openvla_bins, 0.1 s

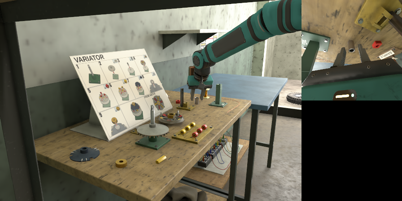R 229 -15 1225, -2 75 66, -100 4 -8, 38. Camera 344, -2 -97 -26

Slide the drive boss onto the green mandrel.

128 128 128 128 128 128 88
